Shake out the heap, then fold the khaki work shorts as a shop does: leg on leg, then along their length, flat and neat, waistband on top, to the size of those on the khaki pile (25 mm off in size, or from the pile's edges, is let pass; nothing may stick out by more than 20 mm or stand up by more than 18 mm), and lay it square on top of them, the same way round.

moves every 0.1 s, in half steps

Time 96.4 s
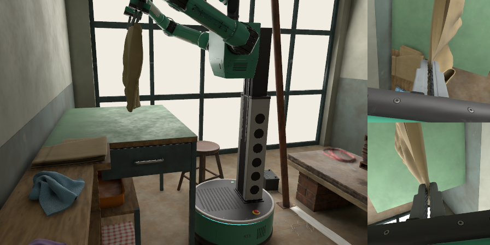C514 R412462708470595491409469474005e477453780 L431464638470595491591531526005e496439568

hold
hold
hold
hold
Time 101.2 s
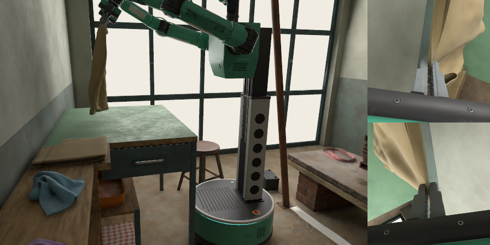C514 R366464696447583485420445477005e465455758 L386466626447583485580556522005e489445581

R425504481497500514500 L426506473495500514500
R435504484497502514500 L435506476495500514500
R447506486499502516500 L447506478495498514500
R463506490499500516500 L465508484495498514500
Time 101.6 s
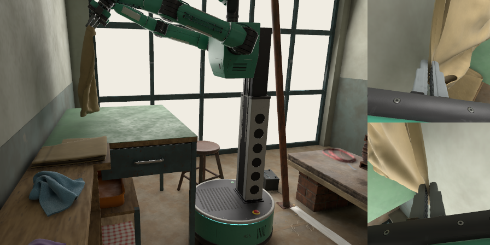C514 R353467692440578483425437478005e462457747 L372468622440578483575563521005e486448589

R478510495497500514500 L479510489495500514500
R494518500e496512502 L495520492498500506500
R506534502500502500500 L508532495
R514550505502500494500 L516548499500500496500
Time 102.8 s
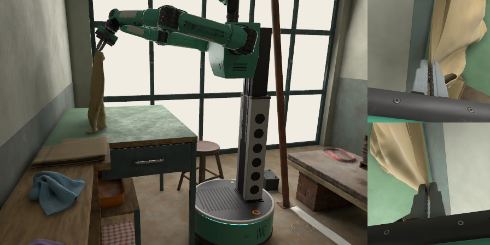C514 R364500695449585485419447477005e463471761 L383501625448584485581554522005e485461576

R559562518505500486500 L559562512503500486500
R565564518505502486500 L565562512503500486500
R567562518505502486500 L567562512503500486500
R569562519503500486500 L571562513503498486500
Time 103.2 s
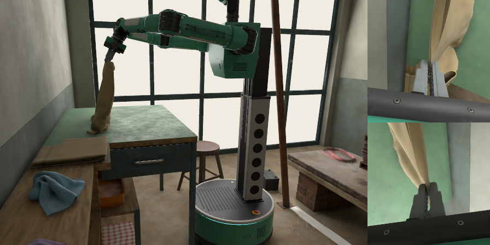C514 R376513699457589488414455476005e466476770 L396515628456589488586545523005e486466570

R573562519503500484500e516520535 L573562515503498484500
R575564521505500484500e520518537 L575562515505500484500
R575562521505500486500e520520535 L575562515505500486500
R577562521505500486500e516524529 L577562515503500486500
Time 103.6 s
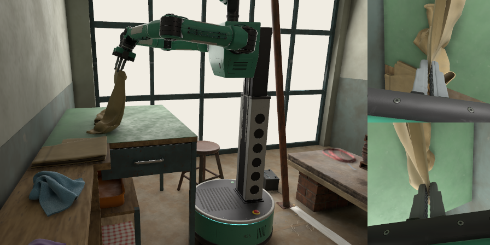C514 R391527703466593490410464474005e470480779 L411528633465593491590536525005e487471565

R577560521505502486500e518522529 L577560515503500486500e503526488
R575558521505502486500 L575560517503500484500
R575560521505500484500 L575560517503498484500
R571560521505500484500 L571560515503498486500
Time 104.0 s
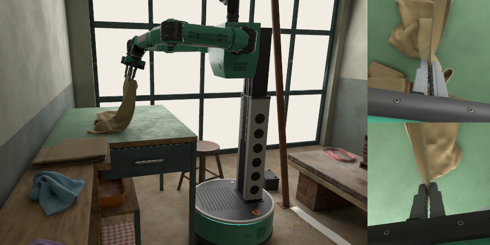C514 R406539707475597493407475473005e475485786 L426541637475597493593526526005e488477562

R567558518505500486500 L569558513503500486500
R565556518505500486500 L567558512503500486500
R565556518505500486500 L565558512503500486500
R565558518505500486500e513516515 L563558514503500486500
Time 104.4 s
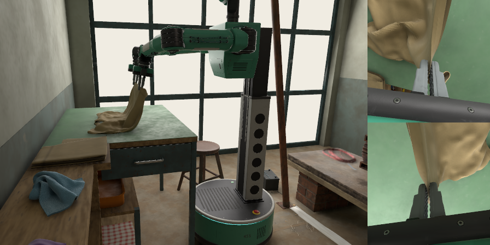C514 R419552711485599496405484473005e479489790 L438553640484599495595517526005e489484561

R565560518505500486500e511518511 L563560514503500484500
R565558518505502486500e511518511 L565558514503500484500
R565558516505502486500 L565558512503500486500
R563556516505500486500 L565558512505500486500
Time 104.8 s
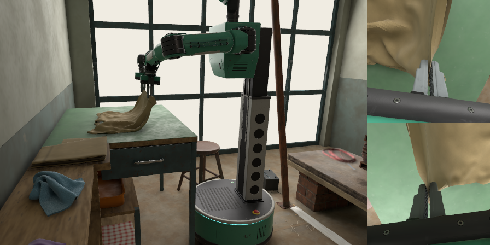C514 R432564714494600499404494473005e482493794 L451566644494600498596506527005e489491561

R563554518505500486500 L563556512505500486500
R563554518505500486500 L565556514503500486500
R563554518505500486500 L565554514503500486500
R563550518505500486500 L563552514503500486500
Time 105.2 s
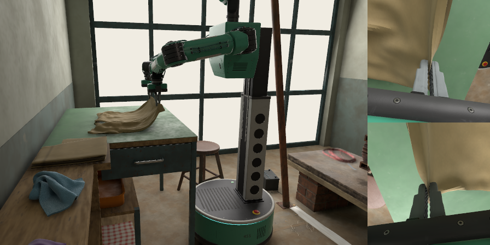C514 R444576718504600501404504472005e485497796 L464577647503600501596496527005e490500561

R563548516505500486500 L563550512503500486500
R561544516505500486500e508510507 L563546514503500486500
R561542516503500486500 L563542514503500486500
R563540518503500488500 L565542514503500488500
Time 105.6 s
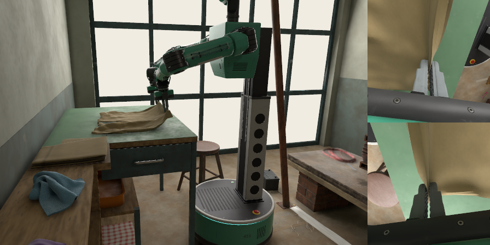C514 R456586721514599503405514473005e487500798 L476587650513599503596487527005e492508562

R569542519505500490500 L567542514503500490500e506530506
R571540519505500492500 L571540517503500490500
R573540521503500492500 L573540517503500490500
R567536518503500492500 L569538517503500492500
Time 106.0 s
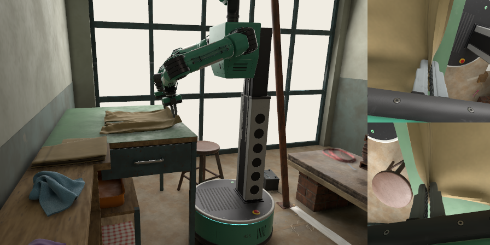C514 R470594725519598505406520473005e492503801 L490596654519598505594480526005e493515563

R561530516503500492500 L561532514501500492500
R547522513505500492500 L549524509501500490500
R533514510505500492500 L534514506503500492500
R518506505502500494500 L518506501
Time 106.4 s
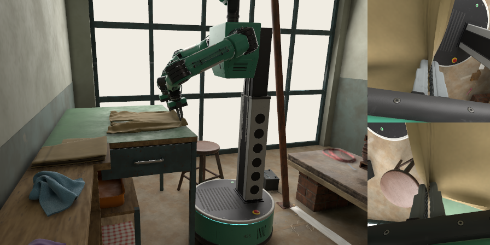C514 R478599727525597507407526473005e494506802 L498600657524597507593475526005e495520565

L510502499500500498500
hold
hold
hold
R500500498497500512500 L500500496497500512500
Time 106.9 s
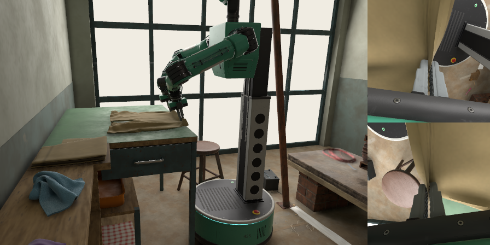C514 R479599727525597507407526473005e494506803 L498601657524597507593475526005e495521565

R500502498494500526500 L498502496492500524500
R502502500492500532500 L500502496490500529500
R502502500492500532500e525492522 L502502496490500531500
R502502498492500532500 L502502496490500531500
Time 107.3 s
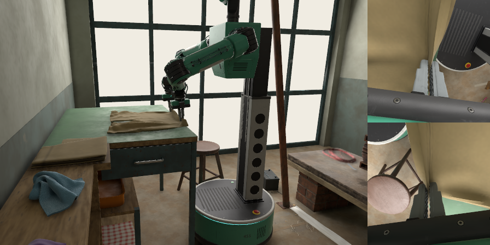C514 R478600727505600502404506473005e499505807 L498601656505600501596495527004e493519567

R500502496492500532500 L500504496490500531500
R500500498492500532500 L498502496492500532500
R500498498492500530535 L498500496492500528536
R500498498495500520500 L500498498495500518500
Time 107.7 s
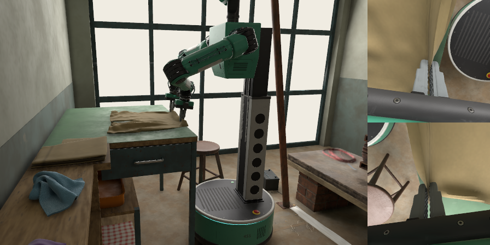C514 R478600727483598496405483473012e505505811 L497602656484599495595517527010e492520571

hold
hold
hold
hold
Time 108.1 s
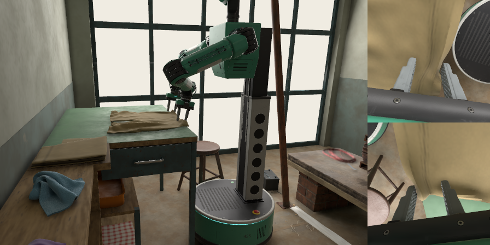C514 R477600727480598495406479473040e506505811 L497602656481598494594520526040e491520572

hold
hold
R504494498500500500510 L502496498500500500510
R506480498 L506482498
R510460501 L510460501
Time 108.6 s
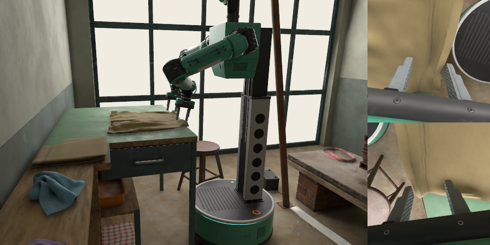C514 R478598727480598495406479473050e507504812 L498599656481598494594520526050e491520572

R514438501 L514438501e488466499
R514424503 L516426503e486462501
R514432503 L516432503e488468501
R512448501 L512450501e490474501
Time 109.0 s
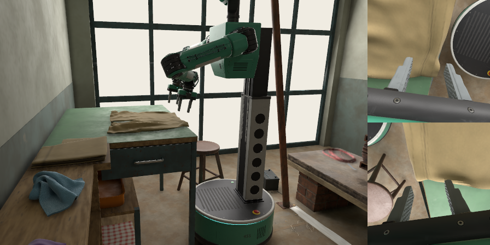C514 R481584728480598495406479473050e511498815 L500586657481598494594520527050e489513572

R506470498 L506472498e496486502
Le498494500
hold
hold
hold
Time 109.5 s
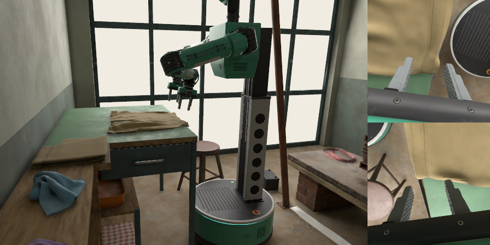C514 R481582728480598495406479473050e512497816 L501583657481598494594520527050e488511572

hold
L502498500
R502500498
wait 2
R502498500
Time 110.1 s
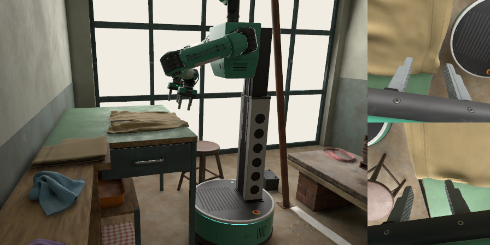C514 R481582728480598495406479473050e512497816 L500583657481598494594520527050e488511573

hold
R498496500498508498510 L498496498500506498510
R492490497496518494500 L494490494498518496500
R480482499497524492500 L485482487496524494500
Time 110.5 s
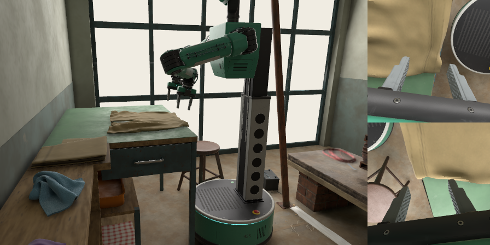C514 R480581728483598495403482481060e512497816 L499582656482598495597518518060e488509572

R466474500497526492500 L475472478497526492500
R454466499497528492500 L462464471497528490500
R444460498497528492500 L454458467497528490500
R436456500495528492500 L448454463495528492500
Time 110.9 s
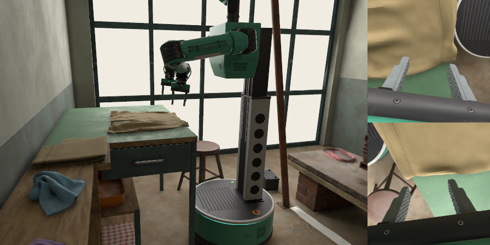C514 R469574728488599495401488502060e509495815 L490574650489599495599511498060e488499565

R430456501495528492500e475486486 L443454458495528492500
R428460499497528490500e465486482 L441456458497526492500
R426462499497526492500 L439460458497526492500
R428470497497526492500 L439468458497528492500
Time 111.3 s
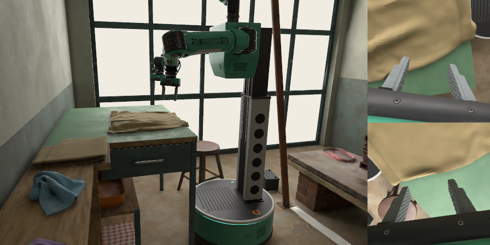C514 R453565728494600493403495522060e504493812 L477566642494600494597505478060e491489557

R432478500497528492500 L443478458497528492500
R432488498496528496504 L442486460494528494504
R432496498494528502500 L442496460494528502500
R428502497494528506500 L437502460494528506500
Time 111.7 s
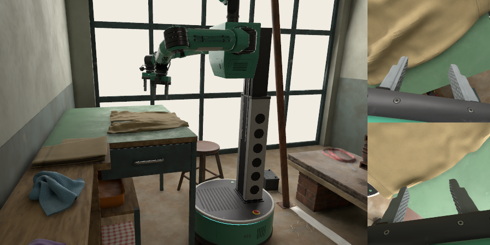C514 R438564728495599490409500542064e498493808 L464564633495599491591501459064e493485553

R424504497493528508500 L433504457493528508500
R418506497495528508500e466506472 L427506453493528508500e502490494
R414508496495528510500e462504467 L423510451493528508500
R410510494495528510500 L419512451493530508500
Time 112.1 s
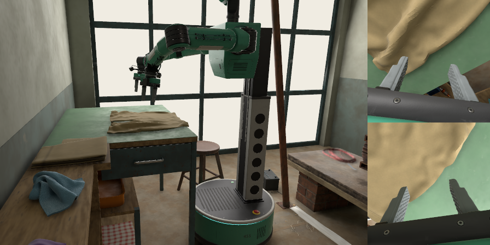C514 R420566728487598487420497560064e491495803 L448566624488599488580503440064e494483551

R410512494493528508500 L419512451493530508500
R412512496493528508500 L421512453493528508500
R414512496495528510500 L423512453493528510500
R418512497495530510500 L427512455493528510500
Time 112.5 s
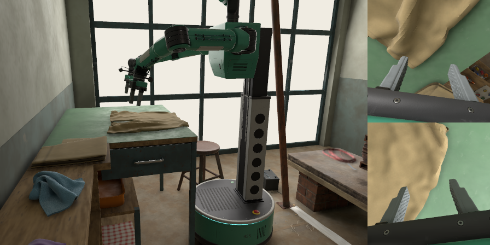C514 R401569727480597486434497575064e484498795 L430569614480597487566503425064e494484551

R422512495493530510500 L431514457495528508500
R428510495493528510500e469512458 L434512462495528508500
R434508498495528508500 L440512464493528508500
R442506498495528508500 L448508469493528508500
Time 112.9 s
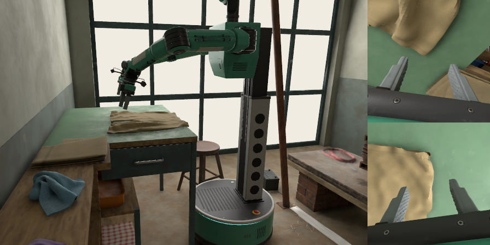C514 R385572726472595487452498588064e478501787 L416572606473595488548502413064e494486551

R452508497493528508500 L458508475493530508500
R464504498493528510500 L467504482493530508500
R478500499493528510500 L479502489493528508500
R488498497495522508500 L488498493495522508500
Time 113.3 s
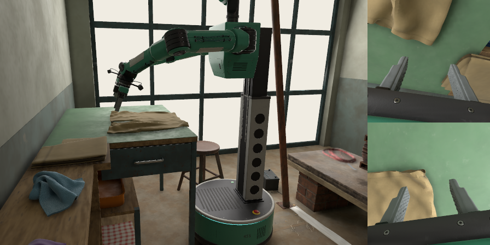C514 R378573726465593489471500596064e475503782 L410573603466593490529500404064e494487551

L498498496
hold
R502498500500500500500
hold
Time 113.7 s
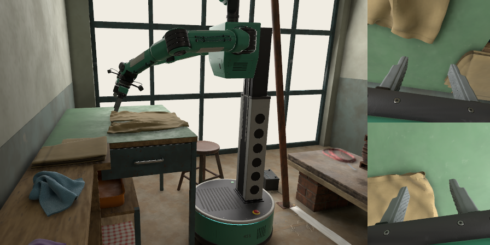C514 R378573726464593490474500596064e475503782 L409573602464593490526500404064e494487551

R504504500500500498500 L502504500
R508516499502500494500 L500516498
R510534501503500492500 L496534496
R510552501503500492500e490518475 L493550491
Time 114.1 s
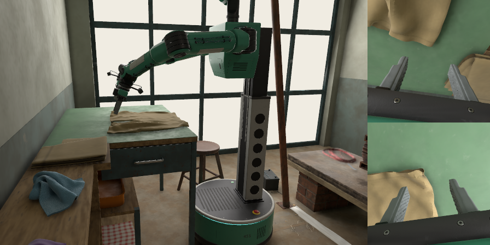C514 R379578726468594491474501596064e474505781 L408578602464593490526500404064e494489552

R512564501503500492500e490524473 L493560491
R514568499503500492500e492528471 L492562493
R514558501503500492500 L494554494
R510542501504500494500 L494540496
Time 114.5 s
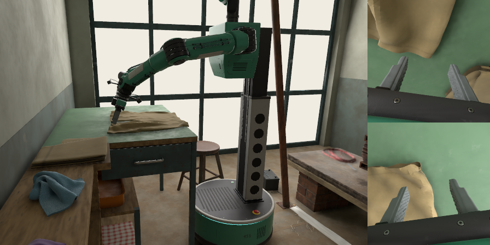C514 R381592726473596492474500596064e473510776 L406591600464593490527500404064e493497555

R508524501502500494500 L498524496
R506508498
hold
hold
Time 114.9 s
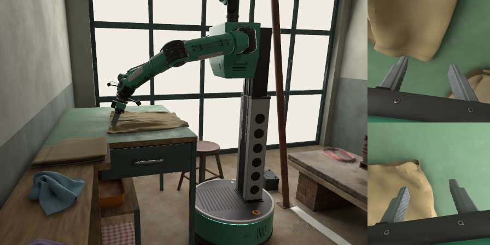C514 R381595726475597493474500596064e473511774 L406593600464593490526500404064e493499556

hold
R500498500504486502500
R500496500508470505500
R500496498510462507500
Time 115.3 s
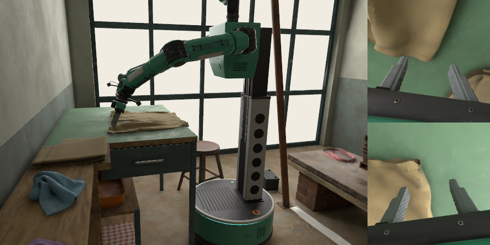C514 R381595727474596493460496592064e473511775 L406593600464593490526500404064e493499556

R500496500510462507500
R498498500510464505500
R496498502510464505500
R494496502508464507500
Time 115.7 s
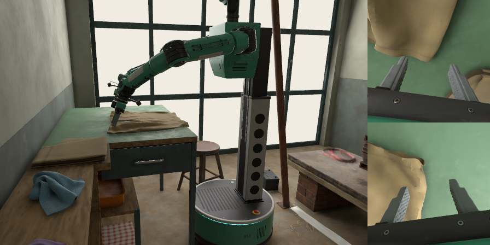C514 R380595727472596492437488577064e473511775 L406593600464593490526500404064e493499556

R494496502508464507500
R494496502510464505500e495494490
R494496500510464505500
R492496501510464507500
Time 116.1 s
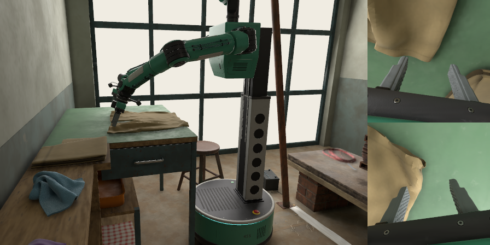C514 R378594727471595490420481557064e472510774 L406593600464593490526500404064e493499556

R494498504510464507500
R494496504508464505500
R494496502508464505500
R492496501510464505500
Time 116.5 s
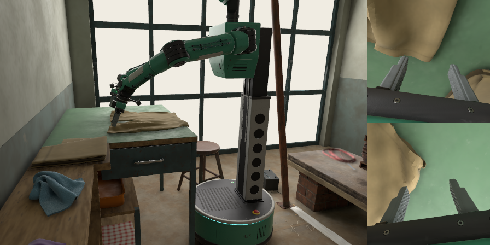C514 R376595728470595488409475532064e472511774 L406593600464593490526500404064e493499556

R492496503510464507500
R494496502510464507500
R496498502510464505500
R494496502510464505500
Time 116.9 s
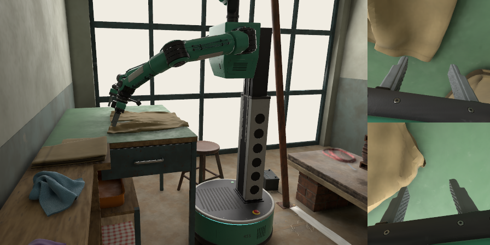C514 R374594729470594487405470505064e472512773 L406593600464593490526500404064e493499556

R494496502508464507500
R496498500508464507500e493500487
R498498502510464505500
R498496500510464505500
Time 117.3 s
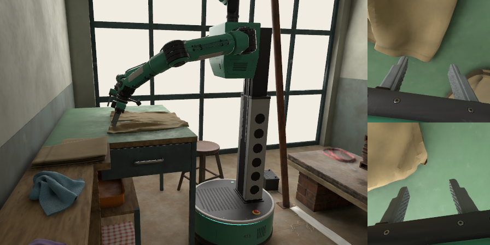C514 R372594729470594484408467478064e471511772 L406593600464593490526500404064e493499556

R498496500510462505500
R500496500510462507500
R502496500508466507500
R502496500506480504500
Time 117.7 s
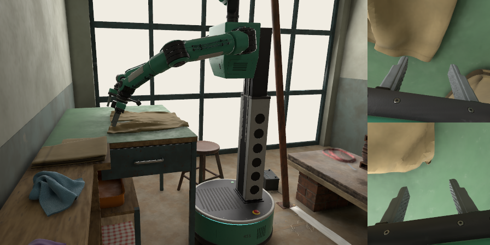C514 R372594729470594482419465453064e471512772 L406593600464593490526500404064e493499556

hold
hold
R504498498500500500500
hold
R504498498498502498481
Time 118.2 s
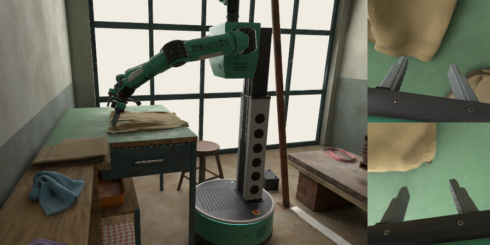C514 R372594729470594482419465452064e471512772 L406593600464593490526500404064e493499556

R502496498496516496500 L502500500
R502496496494530496500
R502496496494536494500 L502502498
R504494494494538494500 L502504496
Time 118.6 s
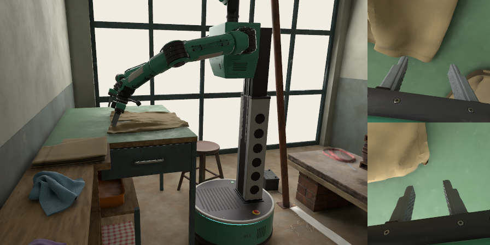C514 R372594729471594485410468472045e471512771 L406594600464593490526500404064e492499556

R505492490494538494500e489494481 L502506496
R503494488494538494500e487496477 L500506498
R501492486492538493500e489498477 L500506498
R505494486492536493500e489502479 L500508498
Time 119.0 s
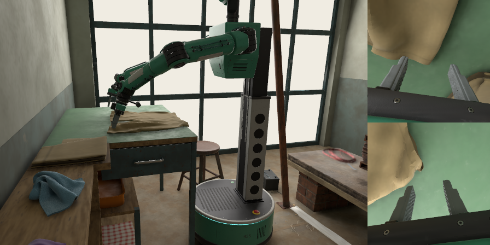C514 R372593727472595488404472500045e469511769 L405596600464593490526500404064e492501557

R505492486494536494500e489500477 L498508496
R505494484495538492500e488504471 L500508496
R503492484492538493500e486502473 L500508498
R503492484492536493500 L500510498
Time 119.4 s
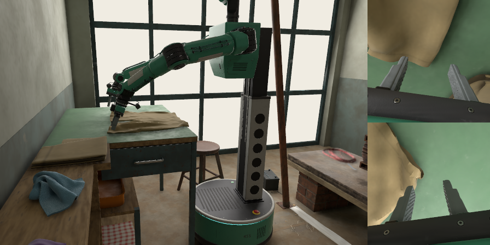C514 R372593724475596491406478527045e468510766 L405598599464593490526500404064e492502558

R503492486494536494500 L500510498
R505494486494538494500 L502510498
R505496488494538494500 L502508498
R505498488492536493489 L502506500
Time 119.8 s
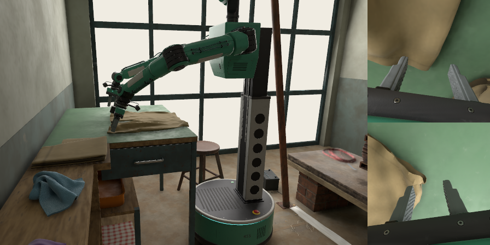C514 R373592721478597493416485553045e467510763 L405600599464593490526500404064e492504559

R505498488492536495500 L502506500
R505500490492536497500 L502508498
R503504488492536499500 L502508498
R503506488490536501500 L502510500
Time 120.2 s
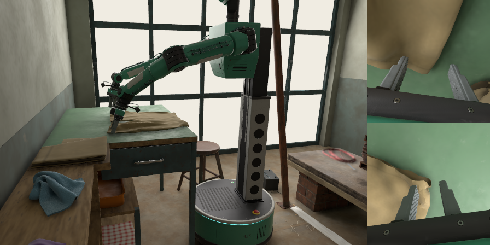C514 R373593719478597493433490574034e466511761 L404602599464593490526500404064e492505559

R503506488490536501500e497504486 L502510500
R503508490492536501500 L504508498
R503508488492536501500 L504506498
R505508490490536499500 L502506498
